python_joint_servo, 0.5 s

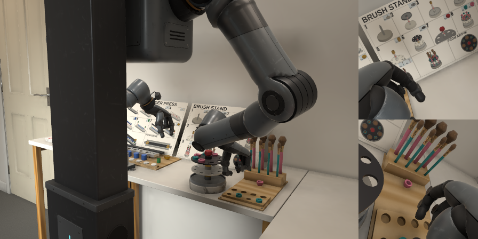R joints 1 42 -69 107 -25 -73 104, 370 -148 891, 3 -1 -100, 93 -37 4, 15, tips 18 24 107, 26 68 109, 6 44 75, -13 40 66. L joints 15 77 -73 121 -10 -38 111, 417 209 975, 0 -26 -97, -99 -10 2, 20, tips 17 -21 123, 26 -71 124, 6 -44 75, -13 -40 67. Torso joints 886. Base. Camera -528 -605 1250, 77 61 -17, 62 -78 1
right.servo_j([0.021, 0.741, -1.196, 1.871, -0.431, -1.268, 1.812])
right.gripper.move(0.015)
right.move_thumb(0.018, 0.024, 0.107)
right.move_index(0.026, 0.068, 0.109)
right.move_middle(0.006, 0.044, 0.075)
right.move_ring(-0.013, 0.040, 0.066)
left.servo_j([0.266, 1.342, -1.268, 2.119, -0.171, -0.658, 1.935])
left.gripper.move(0.020)
left.move_thumb(0.017, -0.021, 0.123)
left.move_index(0.026, -0.071, 0.124)
left.move_middle(0.006, -0.044, 0.075)
left.move_ring(-0.013, -0.040, 0.067)
torso.move(0.886)
base.move(0.000, 0.000, 0.000)

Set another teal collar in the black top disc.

right.servo_j([0.022, 0.967, -1.192, 1.741, -0.490, -0.827, 1.844])
left.servo_j([0.263, 1.343, -1.267, 2.116, -0.174, -0.654, 1.938])
left.move_thumb(0.017, -0.020, 0.123)
left.move_index(0.025, -0.070, 0.124)
left.move_middle(0.006, -0.044, 0.074)
